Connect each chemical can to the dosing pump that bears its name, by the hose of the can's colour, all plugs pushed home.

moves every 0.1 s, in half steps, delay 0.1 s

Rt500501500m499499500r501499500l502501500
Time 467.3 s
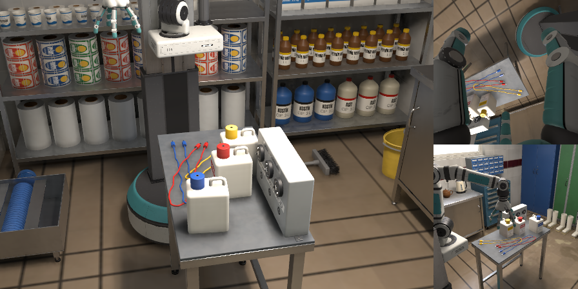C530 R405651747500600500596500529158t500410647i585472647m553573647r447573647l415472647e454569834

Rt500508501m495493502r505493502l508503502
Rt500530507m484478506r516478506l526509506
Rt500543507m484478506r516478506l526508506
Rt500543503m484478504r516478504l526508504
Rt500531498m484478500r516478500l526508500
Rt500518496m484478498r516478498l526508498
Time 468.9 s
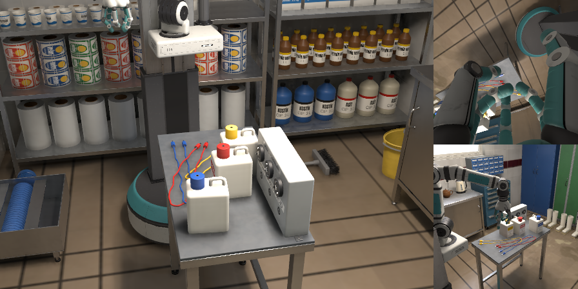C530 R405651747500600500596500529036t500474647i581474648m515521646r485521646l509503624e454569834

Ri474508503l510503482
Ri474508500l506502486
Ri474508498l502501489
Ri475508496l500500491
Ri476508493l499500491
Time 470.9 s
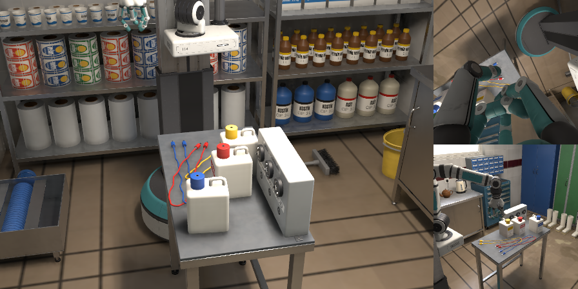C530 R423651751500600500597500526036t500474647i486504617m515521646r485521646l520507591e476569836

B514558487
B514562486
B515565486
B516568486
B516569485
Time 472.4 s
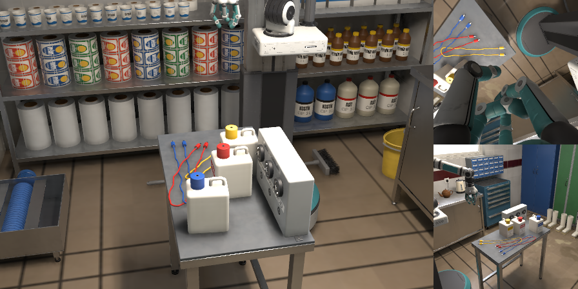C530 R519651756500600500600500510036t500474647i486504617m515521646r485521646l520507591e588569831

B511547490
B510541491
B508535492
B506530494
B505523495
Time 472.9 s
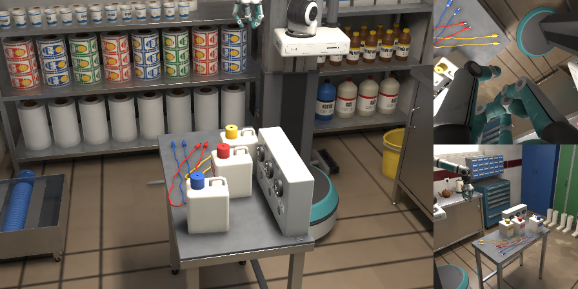C530 R538651755500600500600500507036t500474647i486504617m515521646r485521646l520507591e606569828

B504516496
B502510498
hold
hold
hold
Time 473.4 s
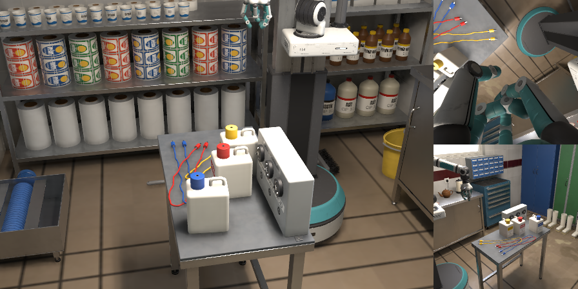C530 R545651755500600500600500506036t500474647i486504617m515521646r485521646l520507591e614569827

hold
hold
hold
B501500500
B504501499
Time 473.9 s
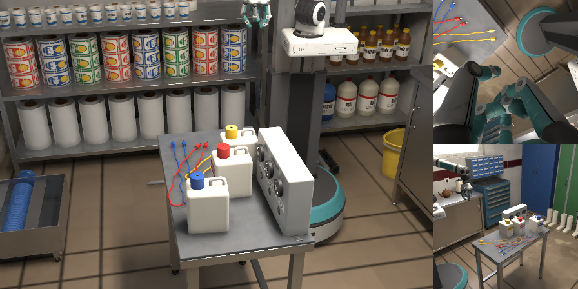C530 R545651755500600500600500506036t500474647i486504617m515521646r485521646l520507591e614569827

B507503498
B511505497
B515507495
B518508494
B521509494
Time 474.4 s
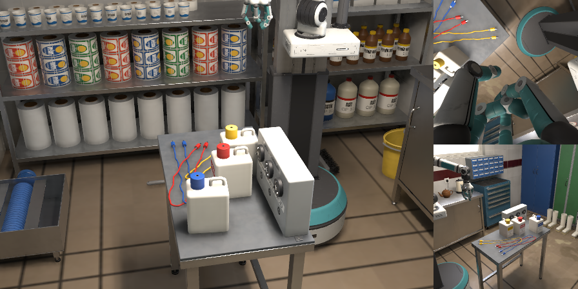C530 R546651752500600500600500505036t500474647i486504617m515521646r485521646l520507591e616569823

B524510493
B528511492
B531513491
B534514490
B537515489
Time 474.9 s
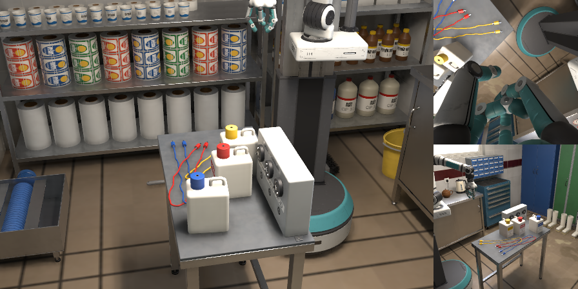C530 R550651739500600500600500501036t500474647i486504617m515521646r485521646l520507591e623569806

B540516488
B542518487
B544519486
B547519486
B550520486
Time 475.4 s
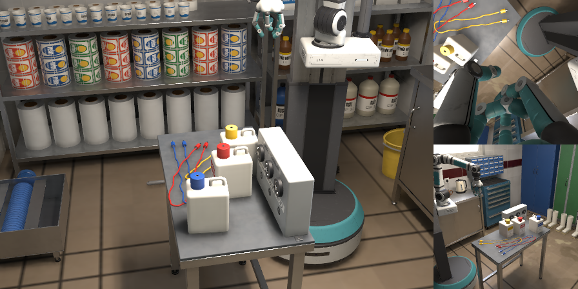C530 R556651720500600500600500497036t500474647i486504617m515521646r485521646l520507591e632569783

B552521485
B553522484
B555522483
B557523483
B558524483
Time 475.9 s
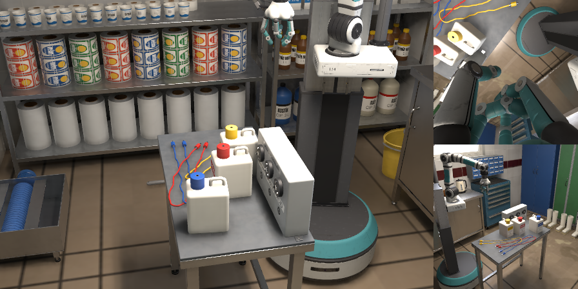C530 R561651698500600500600500491036t500474647i486504617m515521646r485521646l520507591e639569759

B559524482
B560524482
B561525482
B562525482
B562525481
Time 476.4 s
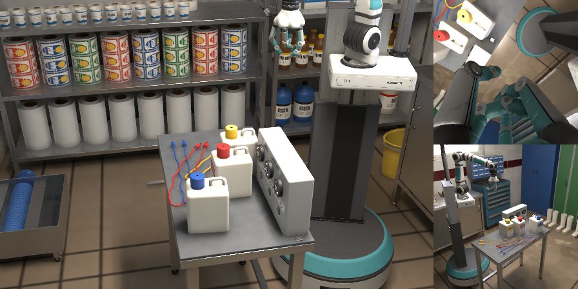C530 R566651667500600500599500484036t500474647i486504617m515521646r485521646l520507591e650569719

B562525481
B562525481
B562525482
B562525482
B561525482
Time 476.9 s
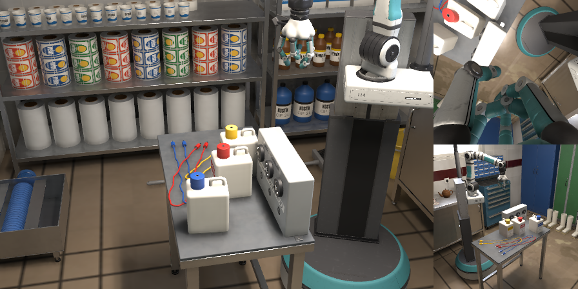C530 R569651640500600500597500478036t500474647i486504617m515521646r485521646l520507591e655569691

B560525482
B559524482
B558523483
B557523483
B555523484
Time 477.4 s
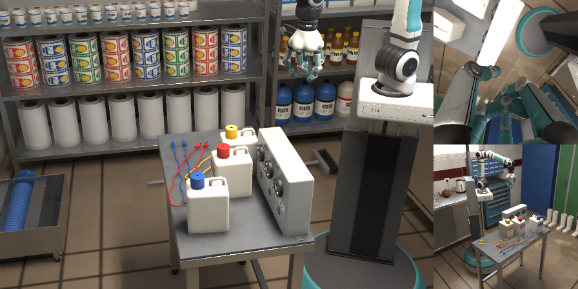C530 R570651612500600500596500471036t500474647i486504617m515521646r485521646l520507591e659569656

B553522484
B551521485
B549520485
B547519486
B544518487
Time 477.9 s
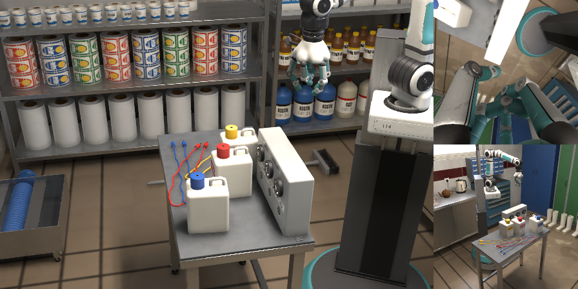C530 R569651587500600500594500466036t500474647i486504617m515521646r485521646l520507591e661569626

B541517488
B539516488
B537515489
B533514490
B530513491
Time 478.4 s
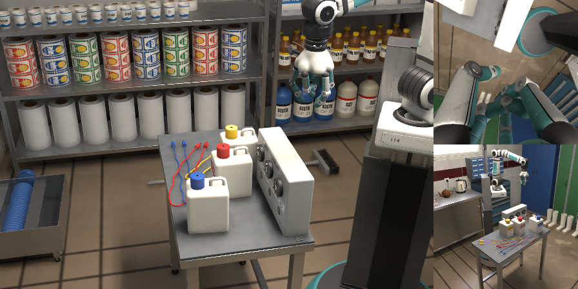C530 R567651566500600500592500461036t500474647i486504617m515521646r485521646l520507591e660569599

B527511492
B524510493
B520508494
B517507495
B514506496
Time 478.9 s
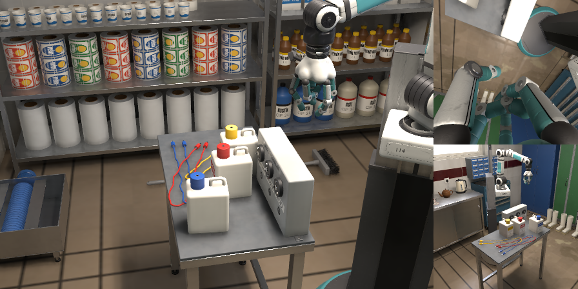C530 R565651554500600500591500458036t500474647i486504617m515521646r485521646l520507591e660569585

B510505497
B507503498
hold
B502501498
B504503494
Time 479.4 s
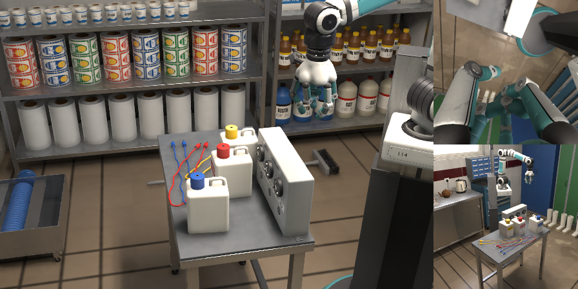C530 R565651550500600500591500458036t500474647i486504617m515521646r485521646l520507591e660569582

B509505488
B513508483
B517511478
B522514473
B526515467
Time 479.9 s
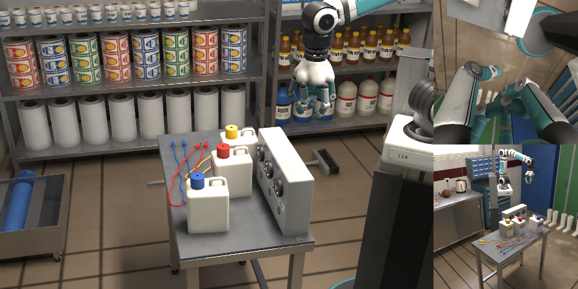C530 R564651550500600500588500453036t500474647i486504617m515521646r485521646l520507591e660569576

B529517462
B533520457
B537522453
B540523449
B543525445
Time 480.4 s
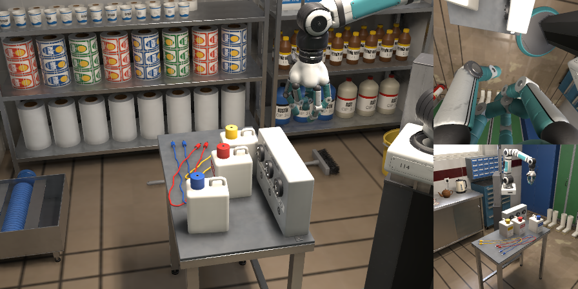C530 R559651546500600500579500439036t500474647i486504617m515521646r485521646l520507591e657569554

B547527441
B550528437
B552529434
B554530431
B557531428
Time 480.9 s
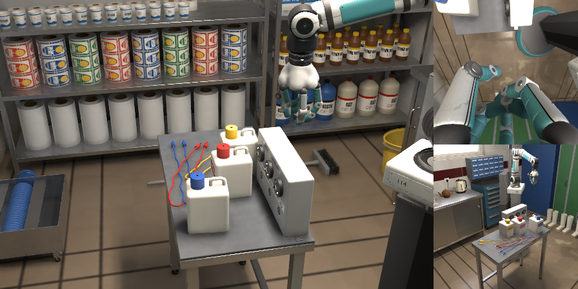C530 R551651542500600500563500422036t500474647i486504617m515521646r485521646l520507591e648569526

B559532425
B560533424
B561534423
B562535422
B563535420
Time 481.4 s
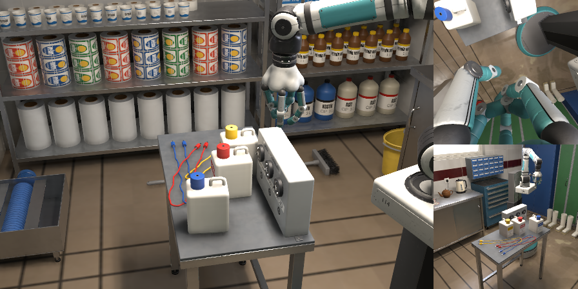C530 R540651540500600500539500408036t500474647i486504617m515521646r485521646l520507591e629569497

B563534420
B564534420
B563535420
B563535421
B562534422
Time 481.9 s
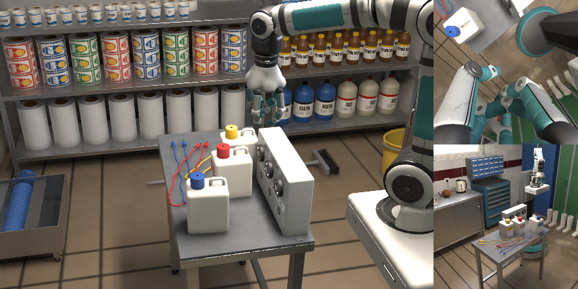C530 R530651542500600500512500401036t500474647i486504617m515521646r485521646l520507591e607569478

B561533424
B559532425
B557531427
B555531430
B552530433
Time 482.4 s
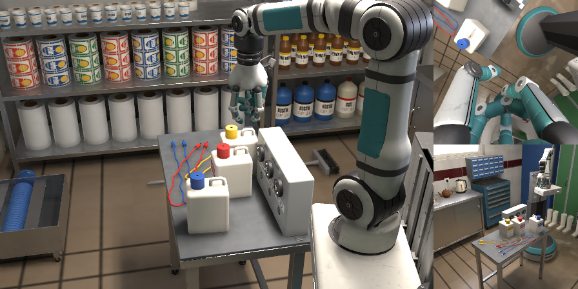C530 R519651546500600500481500402036t500474647i486504617m515521646r485521646l520507591e569569461

B550528436
B548527440
B545526443
B541524447
B537522452
